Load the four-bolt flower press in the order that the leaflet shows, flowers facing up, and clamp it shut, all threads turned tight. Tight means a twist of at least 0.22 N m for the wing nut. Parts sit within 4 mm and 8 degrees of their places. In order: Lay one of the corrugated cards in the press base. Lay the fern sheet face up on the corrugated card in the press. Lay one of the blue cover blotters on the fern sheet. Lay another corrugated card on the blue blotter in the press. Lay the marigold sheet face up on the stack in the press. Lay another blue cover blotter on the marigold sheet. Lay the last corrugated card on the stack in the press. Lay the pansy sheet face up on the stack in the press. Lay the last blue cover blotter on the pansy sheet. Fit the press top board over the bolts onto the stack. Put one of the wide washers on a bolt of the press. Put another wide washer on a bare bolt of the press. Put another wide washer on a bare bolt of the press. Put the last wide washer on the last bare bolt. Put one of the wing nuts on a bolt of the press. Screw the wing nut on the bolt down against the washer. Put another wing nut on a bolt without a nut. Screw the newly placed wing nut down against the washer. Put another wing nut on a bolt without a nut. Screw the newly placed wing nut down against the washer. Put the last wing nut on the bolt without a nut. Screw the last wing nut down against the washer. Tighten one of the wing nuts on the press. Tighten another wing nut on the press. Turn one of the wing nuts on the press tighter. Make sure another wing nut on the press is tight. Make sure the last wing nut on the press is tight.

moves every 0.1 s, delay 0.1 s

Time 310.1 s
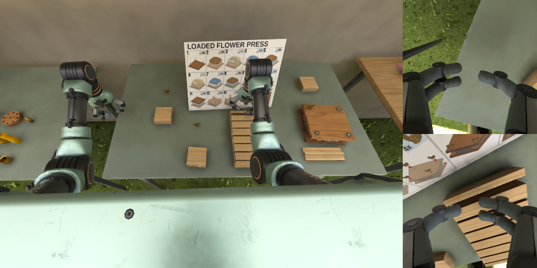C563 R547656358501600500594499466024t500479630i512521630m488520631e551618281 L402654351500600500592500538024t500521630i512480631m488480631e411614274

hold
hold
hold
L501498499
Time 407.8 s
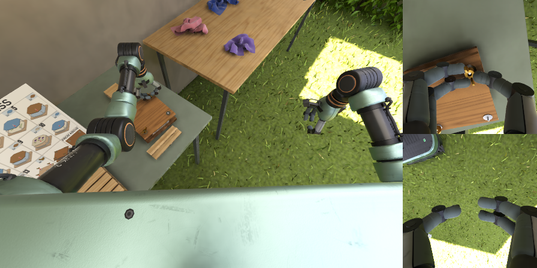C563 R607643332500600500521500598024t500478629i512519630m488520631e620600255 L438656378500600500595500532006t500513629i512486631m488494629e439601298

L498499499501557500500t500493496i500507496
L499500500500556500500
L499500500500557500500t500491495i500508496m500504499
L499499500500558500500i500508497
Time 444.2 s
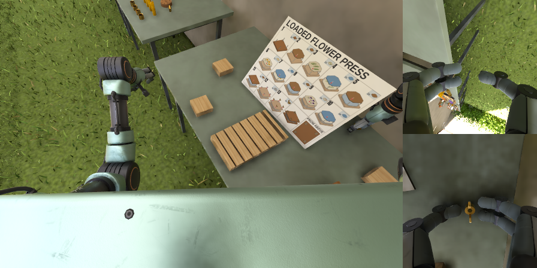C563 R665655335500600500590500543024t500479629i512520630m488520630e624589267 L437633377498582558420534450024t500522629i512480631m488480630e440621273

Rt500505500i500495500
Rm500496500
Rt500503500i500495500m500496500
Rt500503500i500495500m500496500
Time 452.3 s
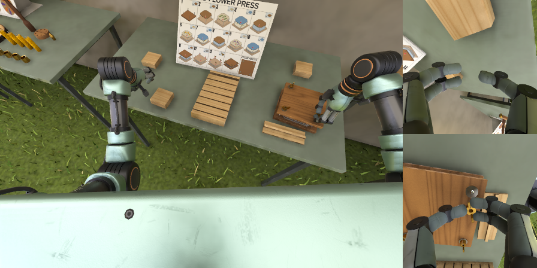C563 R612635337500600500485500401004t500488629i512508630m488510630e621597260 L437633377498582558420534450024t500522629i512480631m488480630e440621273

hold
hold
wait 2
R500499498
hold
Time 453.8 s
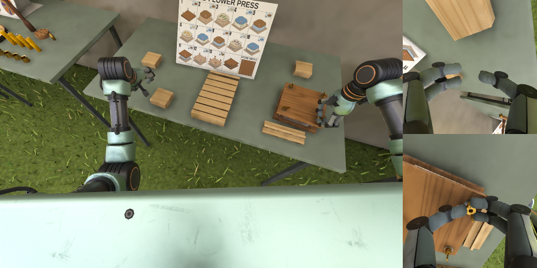C563 R616638335500600500502500400004t500488629i512508630m488510630e624594257 L437633377498582558420534450024t500522629i512480631m488480630e440621273

hold
R499499499
hold
R499499499500502499500
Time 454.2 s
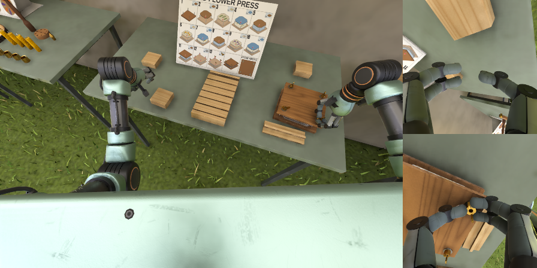C563 R616639335500600500503500400004t500488629i512508630m488511630e624594257 L437633377498582558420534450024t500522629i512480631m488480630e440621273

R499499499500521499500
R500499498501543500500
R500499498501555500500
R499499498500557500500
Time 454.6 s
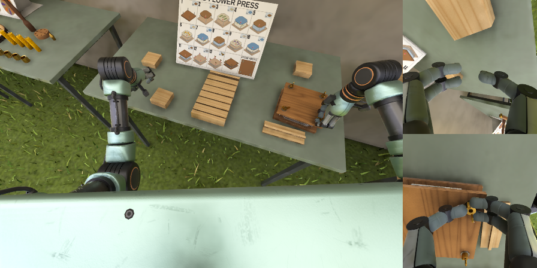C563 R617639335500600501462501408004t500488629i512508630m488511630e624594256 L437633377498582558420534450024t500522629i512480631m488480630e440621273

R499499498500557500500
R499499498500558500500
R499499498500556500500
R499499498500557500500
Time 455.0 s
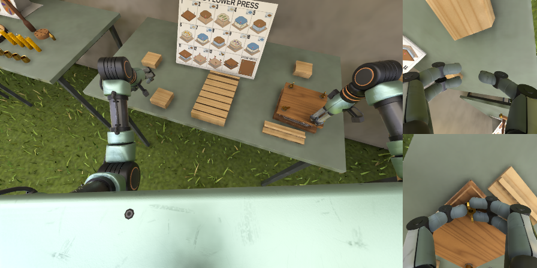C563 R617639334500600500405500468004t500488629i512507630m488511630e624594256 L437633377498582558420534450024t500522629i512480631m488480630e440621273

R499499498501557500500
R498499499500556500500
R498499499500557500500
R498499499500558500500
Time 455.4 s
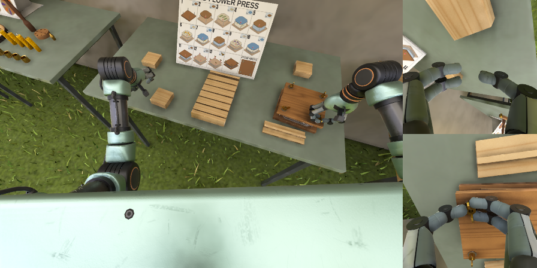C563 R616639334500600500413500550004t500488629i512507630m488510630e625593256 L437633377498582558420534450024t500522629i512480631m488480630e440621273

R499499499500557500500
R499499499500556500500
R498499499500556500500
R499499499500557500500
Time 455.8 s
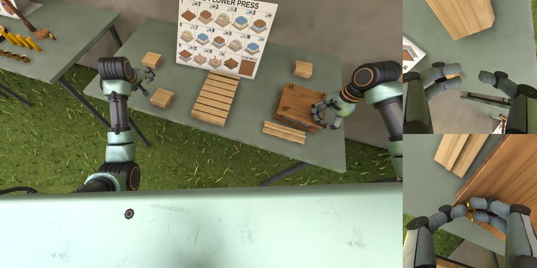C563 R616640334500600500470500595004t500488629i512507630m488511630e625594256 L437633377498582558420534450024t500522629i512480631m488480630e440621273

R499499499500558500500
R499499500500557500500
R499499500501557500500
R499499500501557500500
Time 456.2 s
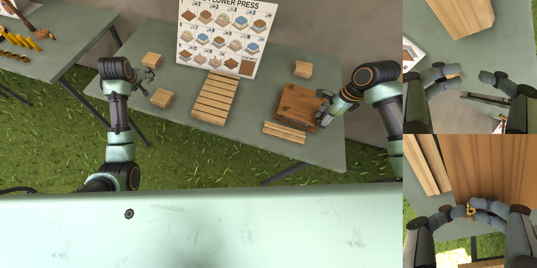C563 R616640334500600500560500580004t500488629i512507630m488511630e624594256 L437633377498582558420534450024t500522629i512480631m488480630e440621273

R499499500500558500500
R499499500500556500500
R499499499500556500500
R500499499500557500500
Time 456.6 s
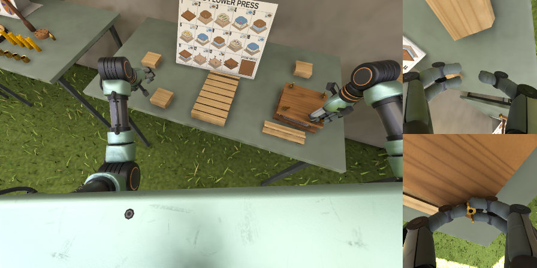C563 R616640335500600500600500507004t500488629i512507630m488511630e624595256 L437633377498582558420534450024t500522629i512480631m488480630e440621273

R500499499500557500500
R500499499500556500500
R500499499501557500500
R500499499501553500500
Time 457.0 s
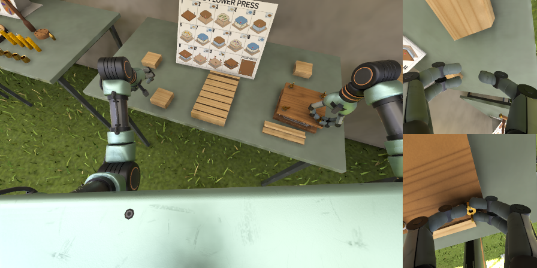C563 R616640335500600500571500430004t500488629i512507630m488511630e624595257 L437633377498582558420534450024t500522629i512480631m488480630e440621273

R499499499500535500500
R499499499500514500500
hold
hold
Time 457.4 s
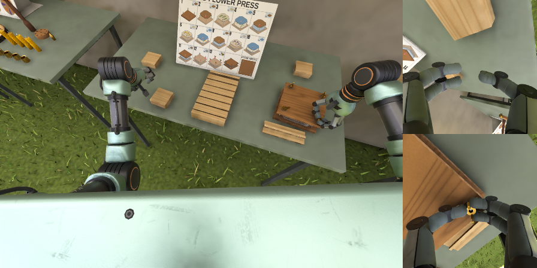C563 R616640335500600500536501407004t500488629i512507630m488511630e624594256 L437633377498582558420534450024t500522629i512480631m488480630e440621273

R499497499500496499500m500495498
R499495499500491499500t500502499i500499500m500497499
R499488498500486500500t500499500i500500499m500501500
R500481497500480500500t500498500i500501499m500502499
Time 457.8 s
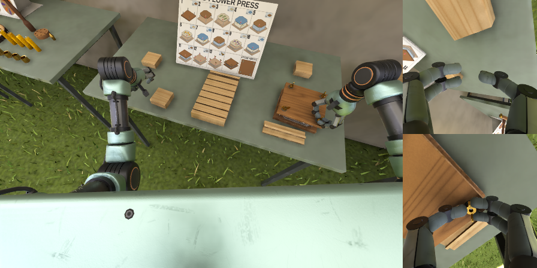C563 R616639335500600500544500410005t500487629i512509631m488511631e624594256 L437633377498582558420534450024t500522629i512480631m488480630e440621272

R500484497500466500500t500496500i500502499m500504500
R499493498500451500500t500495500i500507500m500506500
R499498499500443500500t500495500i500509500m500506500
R499499499500441500500m500504500
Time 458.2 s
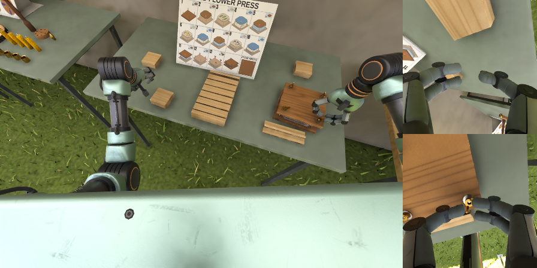C563 R616634334500600500586500449013t500483629i512512630m488515630e626591257 L437633377498582558420534450024t500522629i512480631m488480630e440621273

R499499499500441500500
R499499499500443500500i500502501
R499498499500443500500
R499498499500442500500
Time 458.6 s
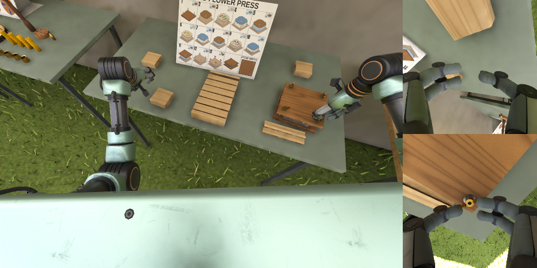C563 R616634334500600500595500532020t500481629i512518630m488518630e626591257 L437633377498582558420534450024t500522629i512480631m488480630e440621273

R499499499500441499500
R500499499500441499500
R500499498500441500500
R500498498500441500500
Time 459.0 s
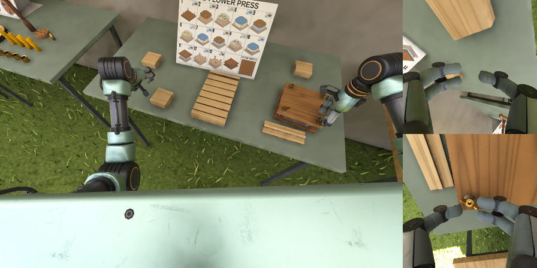C563 R616634334500600500536500593020t500481629i512518631m488518630e626591257 L437633377498582558420534450024t500522629i512480631m488480630e440621273

R499499499500441500500
R499499499500441500500
R499499499500443500500
R499500499500447500500
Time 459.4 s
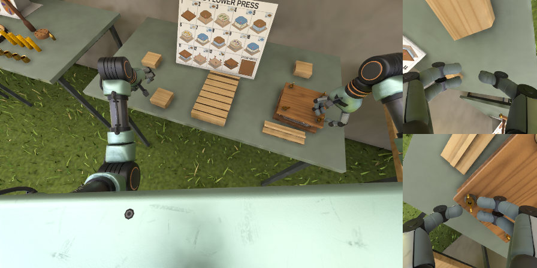C563 R616634334500600500451500587020t500481629i512518631m488518630e626591257 L437633377498582558420534450024t500522629i512480631m488480630e440621273

R499507498500464500500
R499512498500482500500
R499509499
R500503499
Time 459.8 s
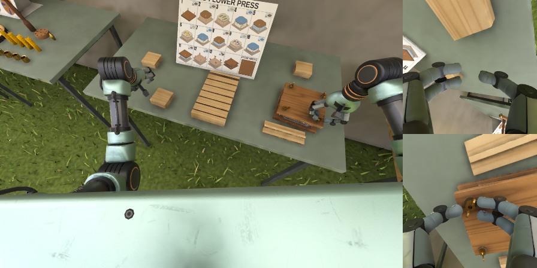C563 R616638334500600500417500556020t500481629i512518631m488518630e625592256 L437633377498582558420534450024t500522629i512480631m488480630e440621273

hold
hold
R499498499t500505501i500496500m500496501
R499498499500501499500i500495500
Rt500505500i500495500m500495500
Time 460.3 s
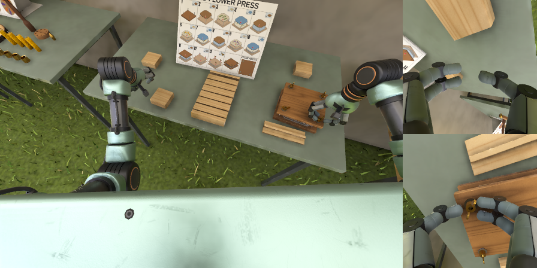C563 R617638334500600500417500556019t500482629i512518631m488517630e625593256 L437633377498582558420534450024t500522629i512480631m488480630e440621273

R499499499500502500500t500504500i500498500m500495500
Ri500500499m500495500
R499499499500501500500t500498500m500495500
R499499499500501500500m500495500
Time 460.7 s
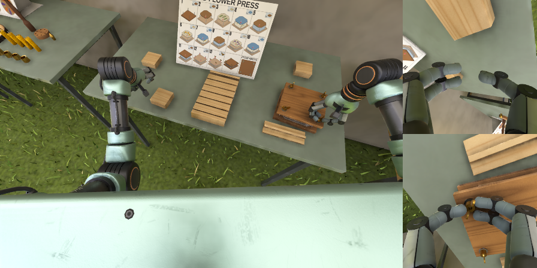C563 R616638334500600500419500558009t500487630i512515631m488511631e625593256 L437633377498582558420534450024t500522629i512480631m488480630e440621273

R499499499500505500500m500495500
R500499498500524500500t500502499i500499500m500499499
R500498498501544500500t500506497i500496499m500498498
R499498498501552500500t500510495i500493497m500495496
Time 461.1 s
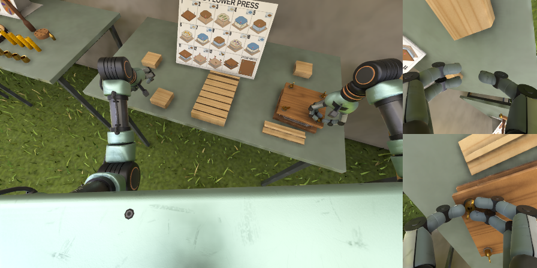C563 R616638334500600500429500571009t500485630i512515630m488507631e625593256 L437633377498582558420534450024t500522629i512480631m488480630e440621272

R499499499500554500500i500493497m500493496
R499499500500555500500t500505498i500497499m500494497
R499499500500556500500t500506497m500493496
R499499500501556500500i500497499
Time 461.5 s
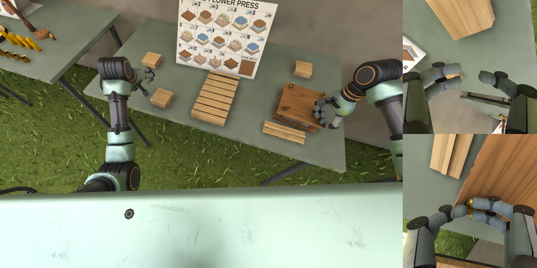C563 R616638334500600500501500600004t500488629i512510629m488508631e625593256 L437633377498582558420534450024t500522629i512480631m488480630e440621273

R500499500501555500500t500508495i500496498m500492495
R500499500500556500500
R500499500500555500500t500508496
R500499500500555499500
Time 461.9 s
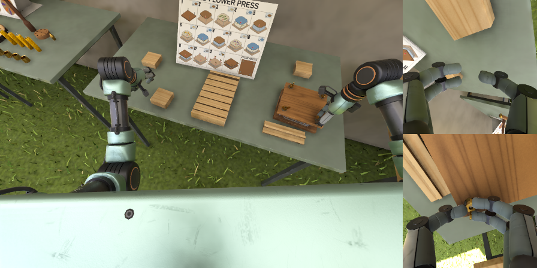C563 R616638334500600500575500566004t500488629i512510629m488508631e625593256 L437633378498582558420534450024t500522629i512480631m488480630e440621273

R500499500500556499500
R500499499501556500500
R501499499501556500500
R501499499500555500500
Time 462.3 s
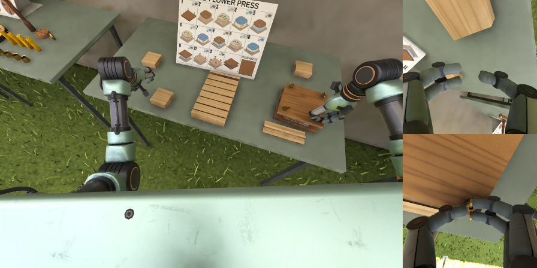C563 R616638334500600500600500490004t500488629i512510629m488508631e625593256 L437633377498582558420534450024t500522629i512480631m488480630e440621273

R500499499500555500500
R500499498500556500500
R500499498500551500500
R500499498499533500500
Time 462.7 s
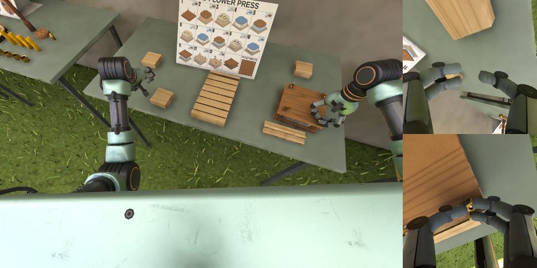C563 R616638335500600501568501427004t500488629i512510629m488508631e625593256 L437633377498582558420534450024t500522629i512480631m488480630e440621273

hold
hold
R500499497500500499500
hold
